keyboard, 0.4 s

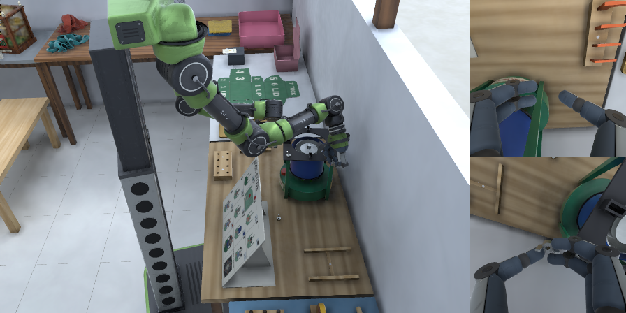R 344 1072 1190, -1 100 -1, -41 0 91, 6, tips 0 -13 129, 12 13 131, -12 6 129. L 133 1176 1461, 0 100 0, 14 0 99, 30, tips 0 24 130, 12 -23 131, -12 -23 130. Base. Camera 1327, -2 65 76, 100 4 0

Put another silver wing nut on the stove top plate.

R> d12 r13 w52 q12 x6
